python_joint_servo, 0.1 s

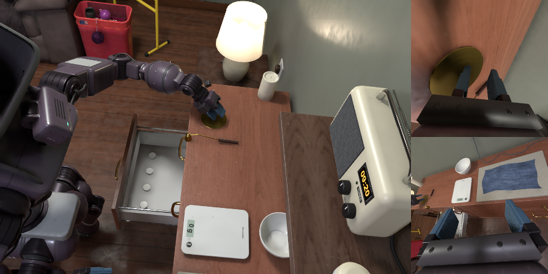R joints -2 72 79 144 -89 70 39, 505 -389 1104, 82 26 -52, 16 -96 -22, 94. L joints 43 65 1 108 53 -60 -75, 759 394 834, 70 -17 -70, 68 -17 72, 35. Torso joints 85. Camera 659 -554 1945, 4 60 -80, 99 6 9
right.servo_j([-0.041, 1.259, 1.376, 2.510, -1.558, 1.221, 0.681])
right.gripper.move(0.094)
left.servo_j([0.744, 1.129, 0.019, 1.891, 0.927, -1.053, -1.305])
left.gripper.move(0.035)
torso.move(0.085)

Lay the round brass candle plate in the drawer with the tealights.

right.servo_j([-0.041, 1.262, 1.376, 2.510, -1.560, 1.221, 0.683])
left.servo_j([0.567, 1.155, 0.127, 2.019, 0.934, -1.042, -1.274])
left.gripper.move(0.036)
